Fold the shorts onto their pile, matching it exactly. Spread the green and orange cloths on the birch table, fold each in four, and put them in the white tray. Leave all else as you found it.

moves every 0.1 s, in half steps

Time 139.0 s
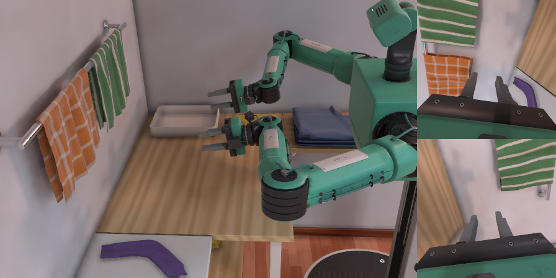C532 R495688617402518509483402502038e576667699 L488688545402517509517599498038e540665448

Re502522501 Le503520497
Re502520501 Le503520499
Re502520501 L503498499e503518499
Re503518499 Le503518499
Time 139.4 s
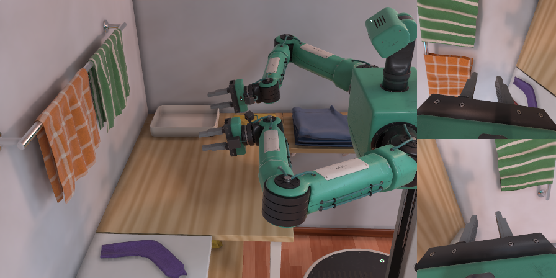C532 R495688617402517509483402502038e577671700 L488688545402517509517598498038e541669447

R503500499e503518499 Le503516499
Re501514498 L503498499e503512499
Le501512498
hold
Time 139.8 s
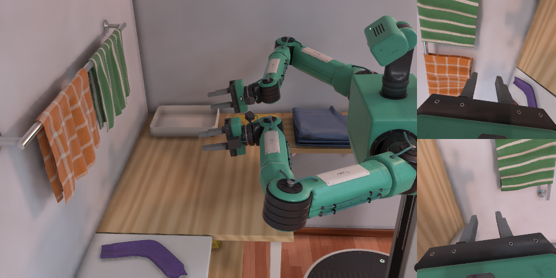C532 R495688617402517509483402502038e577674700 L488688545402517509517599498038e541671447

hold
hold
hold
hold
R471502502502500513500 L472502507502500513500
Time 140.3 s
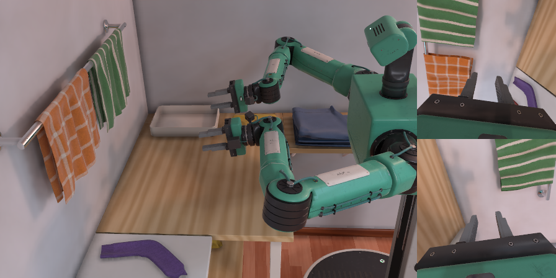C532 R495688617402516509484401502038e577674700 L488688545402516509516599498038e541672447

R441506504503500527500 L442506513502500529497
R425512507503500533500 L426510516503500533500e485534518
R426508505504500536497 L429508515504502536500e486532521
R430504504504500536500 L433504514504502536500e485534522
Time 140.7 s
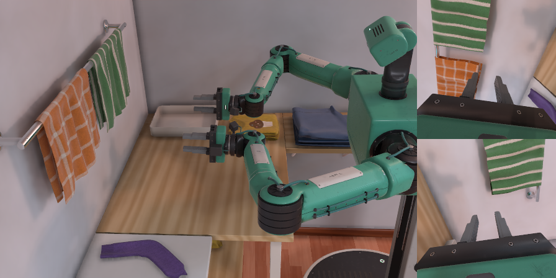C532 R479690618401493509507400499035e573682697 L472690548401492509492600500035e538678451

R433504503504500536500 L434504512504500536500e483536528
R432506505502502535500 L431506513505500534500e481536536
R432508505502500535500 L431508515503502533500e481536540
R432508505504500536500 L433508514502502535500
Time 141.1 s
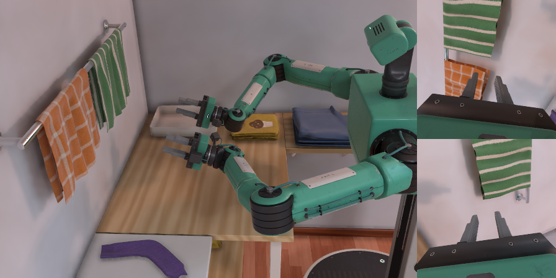C532 R464692619406468509532405497035e567689691 L457692551406468509468595503035e535685458

R434510506505500534497e463538457 L436508513504500536497e482538551
R435504504505500534500e459528449 L436504513505500534500e481532559
R437506505504500536500e457532442 L435506515505500534500e482534566
R437508505502502535500e456536433 L434508512503500533500e481538576
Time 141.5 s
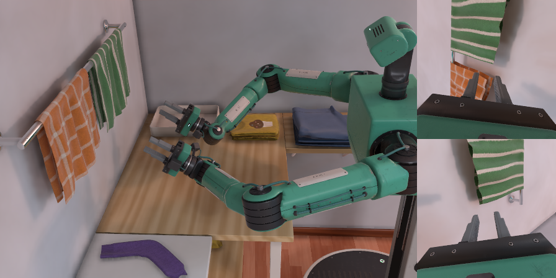C532 R449694620417445508555416494032e559696681 L443693554417445508445584506032e531692469

R437506505503502533500 L436508513503500533500e485536582
R445496504503500527500 L445498510503502527500
R454484503502500518500 L454486509502502518500
R460478505501500515500 L459478506503500516500
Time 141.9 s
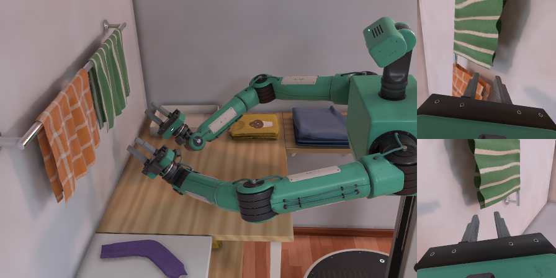C532 R437693621428431507568427493032e551701668 L431693557428431508431572507032e529697484

R459478502501500515500 L459478506503498516500
R456482503501500515500 L455482507502500513500
R461482503502500513500 L459482506502500513500
R478488503501500509500 L478488503
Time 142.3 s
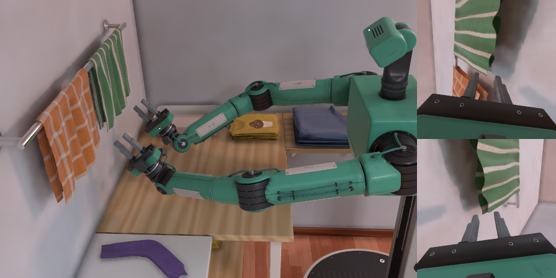C532 R428689622436424506576435492032e546703656 L422689558436423507424564508032e528701498

R496492501
hold
hold
L503496499
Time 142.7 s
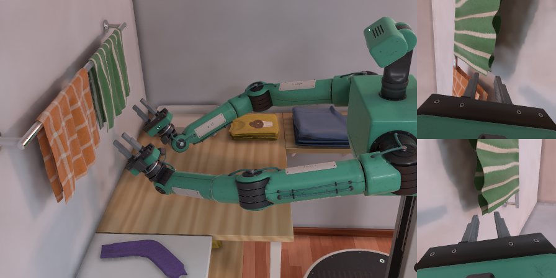C532 R428689622436423506576436492032e545703654 L422689558436424507424564508032e528701500

hold
hold
hold
L505496498
hold
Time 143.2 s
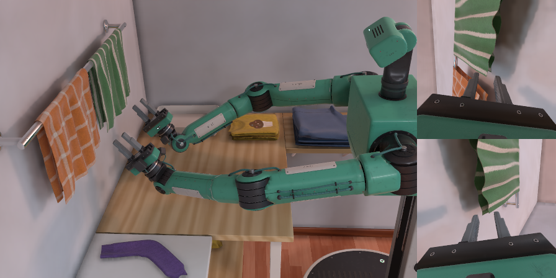C532 R428689622436423507576436492032e545703654 L422689558436424507424564508032e528701500

hold
hold
R496488499 L498492499
R489478500 L491486501
R487472500 L489482500
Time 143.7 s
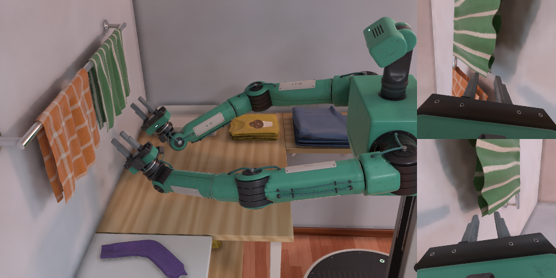C532 R426686622436423507576436492032e545702653 L420687558436423507424564508032e528700501

R487474500 L489484500
R487474500 L487484500
R489474500 L489482500
R494474500 L496480499
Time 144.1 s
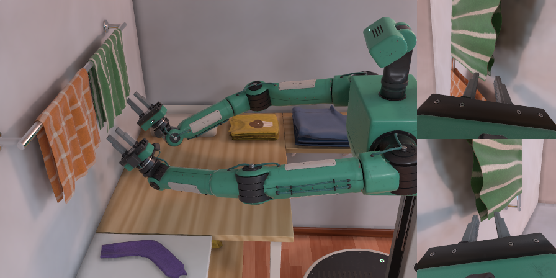C532 R423681623436423507576436492032e543700650 L417684559436423507424564508032e528700505

R501474498 L503478499
R503474497e498486493 L505476498
R504476499e495484492 L505474498
R504476499e495488492 L503474497
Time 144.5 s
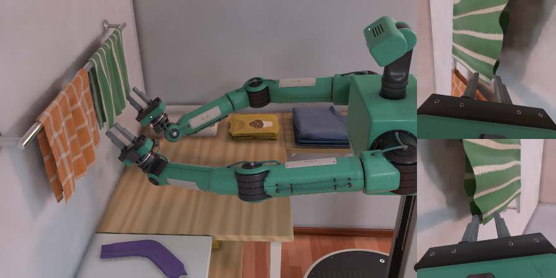C532 R423677622436423507576436492032e543697650 L417679559436424507424564508032e528697504

R504474499e499494497 L504476499
R503474499 L504476499
R502476501 L504478499
R503484499 L503484497
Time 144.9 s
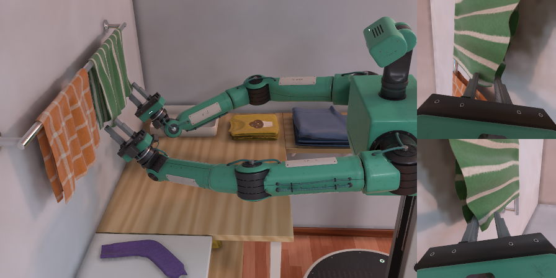C532 R423672622436423507576436492032e543695651 L417675559436424507424564508032e528695503

L505492498499500502497
hold
R504498499
hold
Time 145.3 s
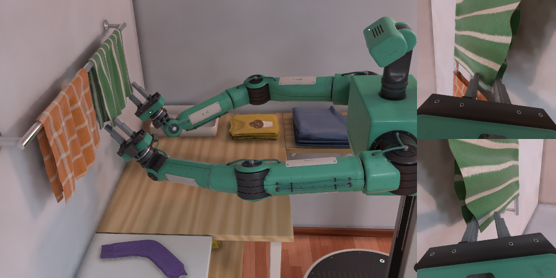C532 R423672622436423507576436492032e543694652 L417675559436423507424564508029e528694503

R504496499
hold
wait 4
R505496498 L505498498
hold
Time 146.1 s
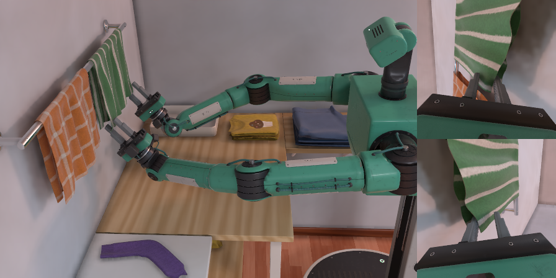C532 R423672622436423507576436492032e543694652 L417675559436423507424564508029e528695503

hold
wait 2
R503496499500500500491 L504496499500500500491
R503494499500500500483 L503496499500500500490
R503494499 L503494499500500500490
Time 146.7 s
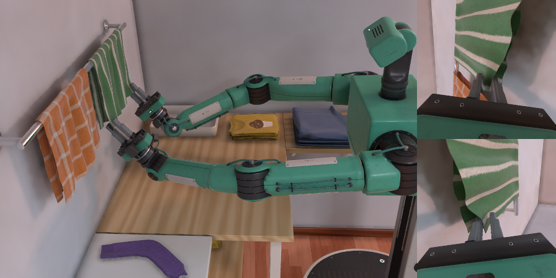C532 R423672622436423507576436492015e543694652 L417675559436423507424564508019e528694503

R503496499500500500494 L503494499500500500490
R503496499 L503494499500500500494
R503494499500500500492 L503496499500500500494
R502494501 L503496499500500500495
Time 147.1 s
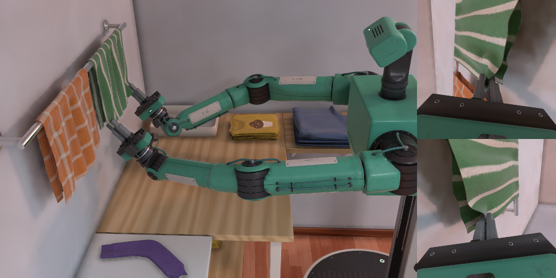C532 R423671622436424507576436492002e543694652 L417674559436423507424564508008e528694503

hold
R503496499 L505496498
L505496498
hold
